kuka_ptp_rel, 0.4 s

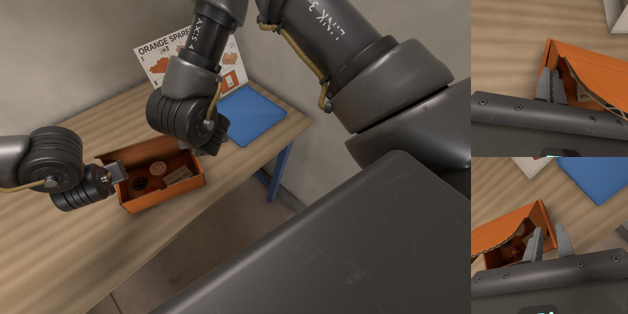R joints 113 2 -134 131 -71 -35 56, 499 -165 209, 60 -13 -79, -29 -96 -7, 22. L joints 92 12 -115 112 -67 -47 3, 559 82 156, 64 -8 -76, -10 -99 2, 2. Torso joints 803. Base. Camera 111 -37 688, 49 -30 -82, -53 -85 0

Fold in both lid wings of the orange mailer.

R: PTP_REL {A1 5.26, A2 8.38, A3 7.05, A4 -16.93, A5 2.99, A6 27.66, A7 1.89}
R: GRIP(47.2)
L: PTP_REL {A1 -0.01, A2 0.17, A3 0.00, A4 0.03, A5 0.16, A6 -0.02, A7 -0.20}
L: GRIP(0.0)
